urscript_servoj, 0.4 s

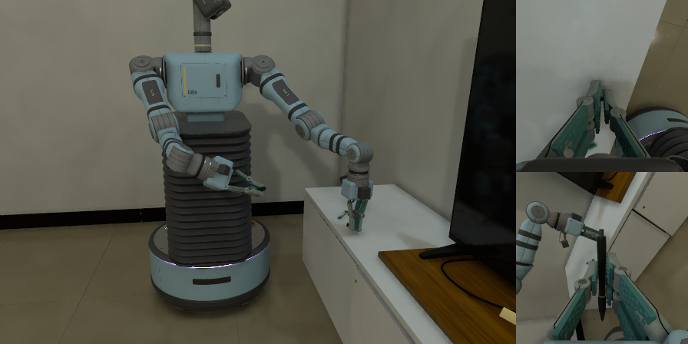R joints 49 -16 36 -126 80 -24, 486 137 598, -6 90 -44, 44 -37 -82, 9. L joints 43 28 38 21 -85 -9, 448 447 455, -1 -1 -100, 22 -98 1, 3. Torso joints 37. Camera 1545 0 963, -95 12 -28, 13 99 0
servoj([0.8606, -0.2852, 0.6220, -2.2026, 1.3954, -0.4208]) # right
rq_move(237) # right
servoj([0.7429, 0.4946, 0.6669, 0.3641, -1.4894, -0.1649]) # left
rq_move(249) # left
set_torso([0.037])

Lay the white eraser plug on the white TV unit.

servoj([0.8669, -0.2846, 0.6108, -2.1986, 1.3930, -0.4275]) # right
rq_move(255) # right
servoj([0.7481, 0.4836, 0.6271, 0.3480, -1.4440, -0.1717]) # left
rq_move(255) # left
